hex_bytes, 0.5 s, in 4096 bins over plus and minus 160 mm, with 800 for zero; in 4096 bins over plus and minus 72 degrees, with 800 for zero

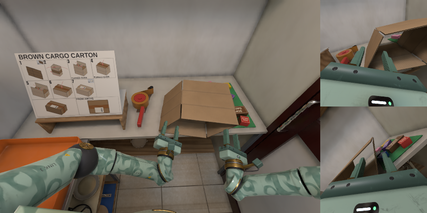R 320 559 324, 20 -8 98, 85 51 -13, 50. L 53 558 368, 21 -4 98, 89 42 -17, 50. Base. Head 5 49. Camera 671, 0 75 66, 100 0 0

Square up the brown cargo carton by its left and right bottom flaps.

7D480182C8178168168BA7E08528138268358728B7800800800800800
